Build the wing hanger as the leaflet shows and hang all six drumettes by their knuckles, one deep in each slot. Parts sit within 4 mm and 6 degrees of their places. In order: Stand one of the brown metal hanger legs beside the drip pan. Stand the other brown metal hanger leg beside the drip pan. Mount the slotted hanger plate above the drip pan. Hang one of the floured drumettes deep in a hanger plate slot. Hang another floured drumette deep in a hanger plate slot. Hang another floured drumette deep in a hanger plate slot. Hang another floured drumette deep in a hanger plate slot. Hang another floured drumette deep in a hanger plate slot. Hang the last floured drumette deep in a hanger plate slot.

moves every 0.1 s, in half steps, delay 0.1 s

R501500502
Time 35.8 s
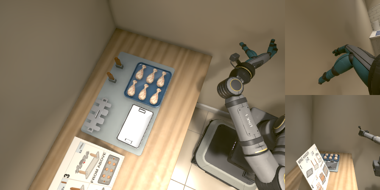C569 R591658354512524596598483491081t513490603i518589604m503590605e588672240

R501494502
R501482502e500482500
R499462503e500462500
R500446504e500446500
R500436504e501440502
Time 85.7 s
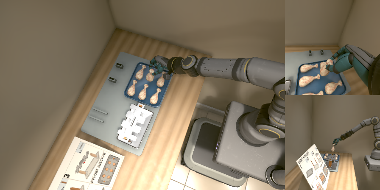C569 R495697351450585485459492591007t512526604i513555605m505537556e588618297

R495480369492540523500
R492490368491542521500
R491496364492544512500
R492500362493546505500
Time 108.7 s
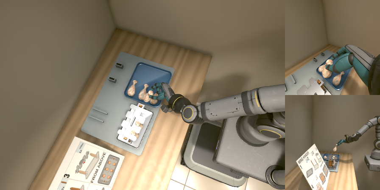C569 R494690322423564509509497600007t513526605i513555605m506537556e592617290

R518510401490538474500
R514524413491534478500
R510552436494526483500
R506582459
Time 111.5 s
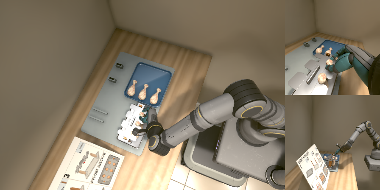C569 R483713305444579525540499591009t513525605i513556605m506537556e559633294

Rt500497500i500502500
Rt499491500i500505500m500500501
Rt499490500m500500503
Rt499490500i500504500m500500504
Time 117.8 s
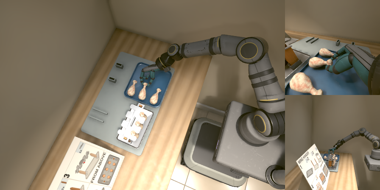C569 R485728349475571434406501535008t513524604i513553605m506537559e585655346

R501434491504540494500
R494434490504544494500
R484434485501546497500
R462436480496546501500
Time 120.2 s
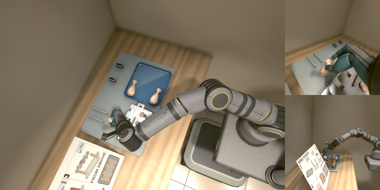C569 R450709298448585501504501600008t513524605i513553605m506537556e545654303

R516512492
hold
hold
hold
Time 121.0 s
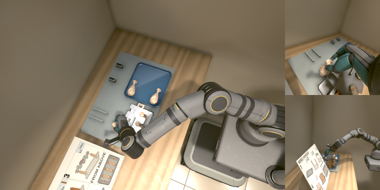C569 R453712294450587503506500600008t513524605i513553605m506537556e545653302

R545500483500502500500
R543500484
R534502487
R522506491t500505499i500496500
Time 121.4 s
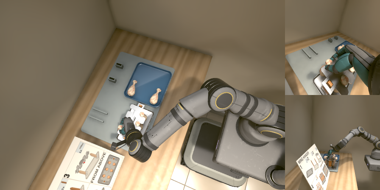C569 R461712291450587503507500600008t513524605i513553605m506537556e547649304

R511508496t500502500i500499500
Rt500499500i500500499
Rt500498500i500501499
Rt500497500i501502500
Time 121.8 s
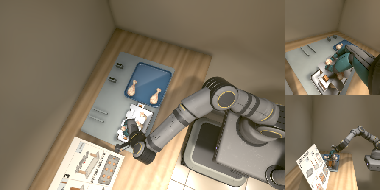C569 R463713290450587504507500600009t514524605i513554605m506537556e548648304

Rt499497500i500502500
R500502500t499493500i500506500m500500501
Rt498491500m500500504
Ri500505500m500500505
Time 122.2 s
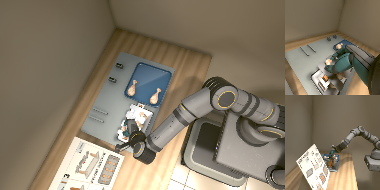C569 R464713290450587504507500600012t514522605i513557605m506537556e548648304

Rt498493499i500504500m499500505
R504494500i499503500
R513478501t497496500e511488511
R524464508500496500500t498497500i499504500m500500501
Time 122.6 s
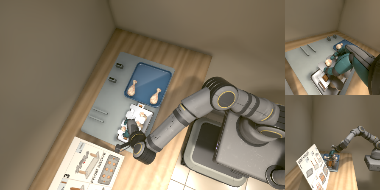C569 R464713290450587503507500600022t513514604i513562605m505536561e548648304

R534458521499490503500t500501500i500501500
R540462538498480505500t501502500
R546470559496470506500i500499500
R551478577497462508500
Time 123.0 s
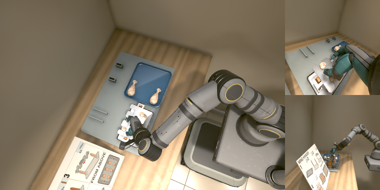C569 R467708291450586502504501600025t512513604i512565605m505536562e554642309

R555486588495456508500
R559496593495454508500e623446553
R560508595495452508500
R560520595495452508500t500501500
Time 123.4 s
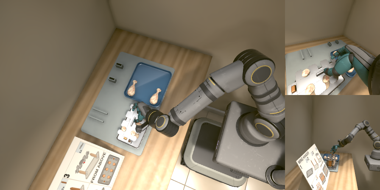C569 R476705305446583486479503598023t512514604i512564605m505536562e572632318

R560530595495452508500
R560538595495452508500e592510555
R560542595493450509500e587532571
R560544595493450509500e586550578
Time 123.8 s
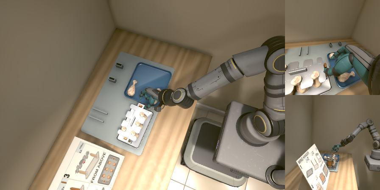C569 R486709320448580470453503588023t512515604i512564605m505536562e588629325

R557544594493452509500
R557544594493452509500
R555544594495452510500
R555542593495452510500
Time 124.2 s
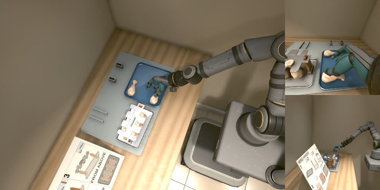C569 R495716334455576453431504572023t512515604i512564605m505536562e601637337

R553540587495456508500
R544538571494462507500
R531536546496470506500
R516536520497480503500
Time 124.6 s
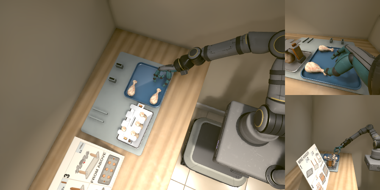C569 R504722348465572440415501552023t512515604i512564605m505536562e605646344

R500534496
R492528486
R492518486
hold
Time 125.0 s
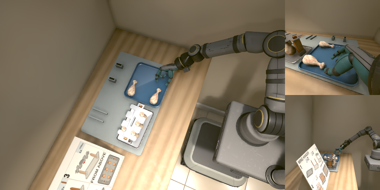C569 R506728350469571436410500544023t512515604i512564605m505536562e605652347

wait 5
R498500501
hold
hold
R498500501
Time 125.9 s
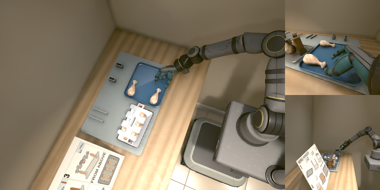C569 R505729349469571436410500544023t512515604i512564605m505536562e604652348

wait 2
R492510490
R486520480t500502500i500498500
R483530472501500502500i500497500
R483530472t501504500i501495500m500500498
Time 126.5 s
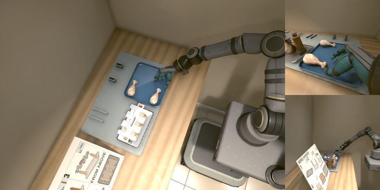C569 R505730348469571436410500544023t512515604i512564605m505536562e604653348

R488524479t500503500i500496500m500501500
R492514486t500503500i500496500m500500501
Rt500503500i500496500m500500501
Rt500503500i500496500
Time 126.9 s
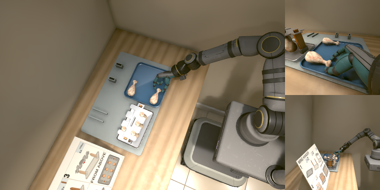C569 R502734344468571437410500544017t513519604i513560605m505537562e603657350

Rt500503500i500496500
Rt500503500i500496500
Rt500503500i500496500
Rt500504500i500496500
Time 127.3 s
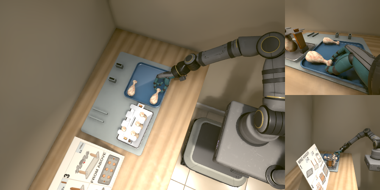C569 R502735344468571437410499544011t513522604i513555605m505536562e603657350

R499490498t500501500i500499500
R497472497t500504499i501495499m500500498
R496452495501504497500i501495498m500500497
R495436493501508497500t500506499i501494498
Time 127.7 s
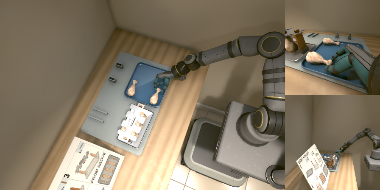C569 R502733343468571437410499544009t513523604i513553606m505537562e603656350

R496430491502518495500m500500497
R496428491505526492500
R496430491506536487500m500500497
R496428489507542484500
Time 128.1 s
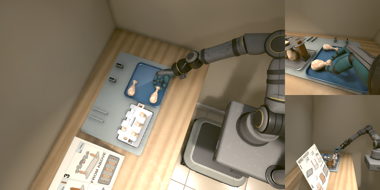C569 R501723342465572441414501551008t513523605i513552605m505537558e604646344

R487436488510542481500
R473450491513538478500
R461462494515532477500
R452468499514526480500
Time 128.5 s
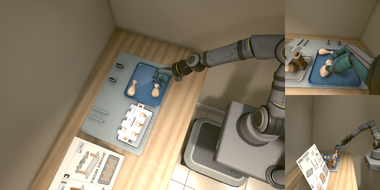C569 R500713341461578451427506568008t512523605i513552605m505537556e598629329

R451472502513520482500
R451476502513516484500
R449482500513516482500
R442484499515518477500e425510428
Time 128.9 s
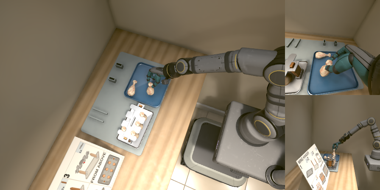C569 R492709341465586464439509579008t512524605i513552605m505537556e583622310

R435484499518520474500
R430486497520524469500t502506498
R425486490524526467500
R420488477524528467500
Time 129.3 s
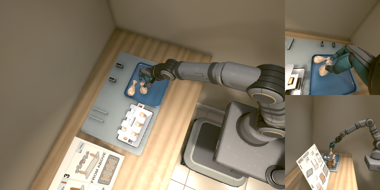C569 R482707341475593474448510585008t513524604i513552605m505537556e571625299

R420492464524532467500
R419496450518536480500
R418500437513540499500
R428504423508540516500
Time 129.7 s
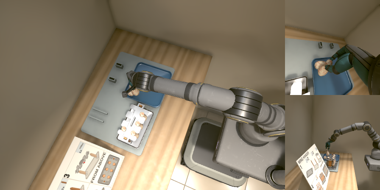C569 R470706337489599489465507594008t514524604i513552605m505537556e556636289

R440510410505542524500
R454514396503540529500
R462516390501540530500
R472516399502534527500
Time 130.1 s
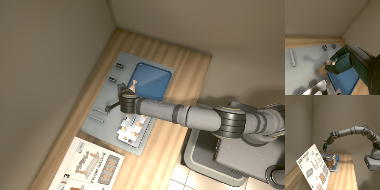C569 R458707323477597496488501599008t514524604i513552605m505537556e549645279

R482516415500528522500
R500518438501520515500
R517518459
R522514479
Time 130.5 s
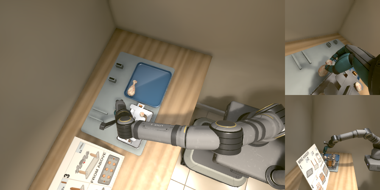C569 R454709309465594501504500600008t514524604i513552605m505537556e548650269

R516508492
R508504499498500501500
hold
hold
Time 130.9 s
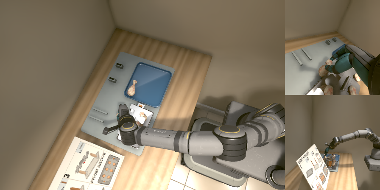C569 R457712305463593503507499600008t514524604i513552605m505537556e550649266

hold
hold
Rt499505499i500495499
R501498504
hold
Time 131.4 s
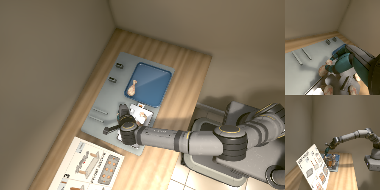C569 R457712305463593502507500600008t513524604i513553605m505537556e550649266

hold
hold
R512498498
R523498493
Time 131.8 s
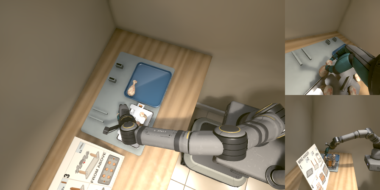C569 R457712305463593502507500600008t512524604i513553605m505537556e550649266

R534500489
R541500484
R543500484
R541500484
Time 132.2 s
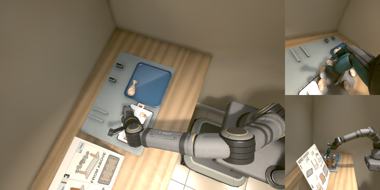C569 R462712303463593502507500600008t512524604i513553605m505537556e554646264

R530502489
R519508495t501504499i501496499
R510508498t500501500i500499500
Rt500499500i500501500
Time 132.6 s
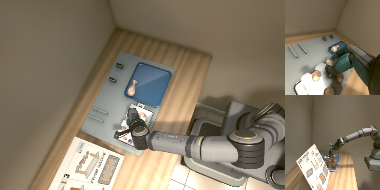C569 R467713301463593502507500600008t513524604i513553605m505537556e558642261

Rt500499500i500501500
Rt500498500i500502500
Rt500497500i500503500
Rt500494500i500507500m500500501
